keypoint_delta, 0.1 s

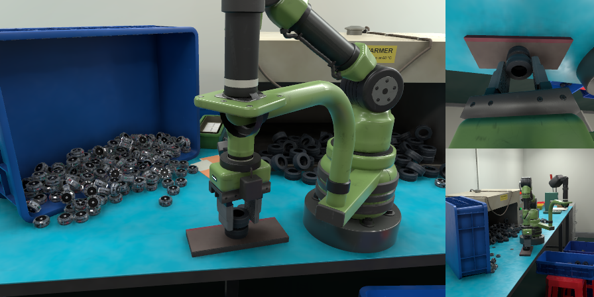R 32 340 538, 0 100 0, 90 0 44, 42. Camera 374, 0 36 93, 100 -1 0

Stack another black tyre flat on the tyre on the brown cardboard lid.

R500505500475500487525500513
